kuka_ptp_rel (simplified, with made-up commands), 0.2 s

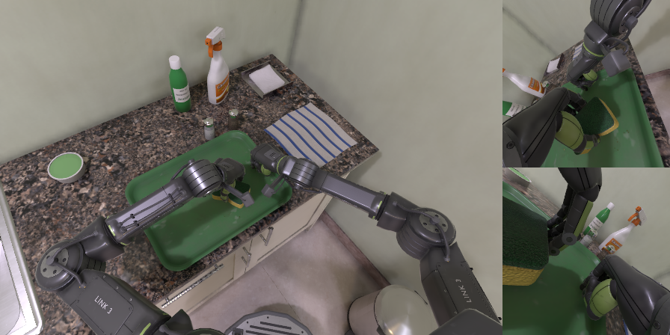R joints 80 -4 -97 61 -125 28 -145, 579 210 925, 21 25 -95, 61 73 32, 0, tips 21 44 80, 17 48 124, 6 44 74, -10 40 66, -22 39 60. L joints 52 67 -49 121 63 -70 30, 458 259 980, 0 1 -100, -94 33 1, 45, tips 16 -11 124, 21 -72 125, 4 -70 125, -13 -66 122, -27 -66 110. Torso joints 435. Camera 83 191 1694, 54 3 -84, 16 -98 7

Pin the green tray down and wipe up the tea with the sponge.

L: PTP_REL {A1 0.18, A2 0.06, A3 -0.05, A4 0.02, A5 0.14, A6 -0.07, A7 0.00}
L: GRIP(29.8)
